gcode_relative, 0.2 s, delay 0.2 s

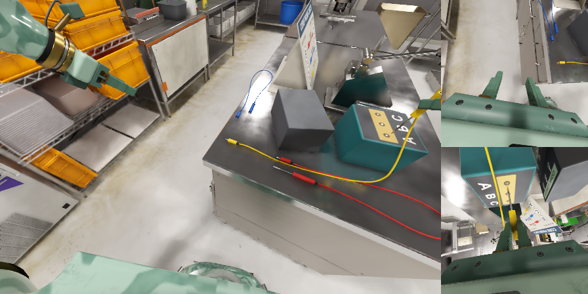R 521 -385 220, 81 2 -59, -2 100 1, 13. L 513 326 196, 52 -30 -80, -50 -87 0, 50. Base. Camera 177 12 428, 61 10 -79, 16 -99 0

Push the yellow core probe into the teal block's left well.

T1 G91 G1 X0.3 Y0.6 Z-4.2 A0.0 B0.0 C0.0 S0.0
